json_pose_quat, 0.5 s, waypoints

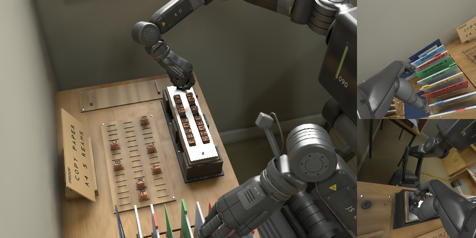R 407 -382 96, 0 -1 -100, -80 61 0, 15, tips 16 31 124, 24 60 124, 7 63 124, -10 43 56, -22 41 51. L 551 228 325, -1 0 -100, -100 0 1, 96, tips 15 12 123, 21 -106 124, 4 -106 125, -13 -107 122, -28 -104 102. Base. Camera 777 509 1015, -25 -61 -75, -93 37 1
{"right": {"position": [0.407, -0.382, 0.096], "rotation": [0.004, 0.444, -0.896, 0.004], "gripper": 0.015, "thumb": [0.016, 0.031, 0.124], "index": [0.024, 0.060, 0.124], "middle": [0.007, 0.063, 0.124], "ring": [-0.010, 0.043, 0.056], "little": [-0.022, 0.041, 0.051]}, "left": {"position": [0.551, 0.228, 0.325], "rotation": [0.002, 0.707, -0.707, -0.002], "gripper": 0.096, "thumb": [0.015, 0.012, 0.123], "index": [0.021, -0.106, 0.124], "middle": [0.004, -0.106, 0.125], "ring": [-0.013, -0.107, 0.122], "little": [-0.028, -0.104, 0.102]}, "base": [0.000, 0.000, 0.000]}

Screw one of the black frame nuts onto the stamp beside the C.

{"right": {"position": [0.407, -0.379, 0.095], "rotation": [0.000, -0.120, -0.993, 0.000], "gripper": 0.000, "thumb": [0.017, 0.058, 0.113], "index": [0.021, 0.049, 0.120], "middle": [0.006, 0.048, 0.118], "little": [-0.021, 0.041, 0.052]}, "left": {"rotation": [0.002, 0.707, -0.707, -0.001]}}
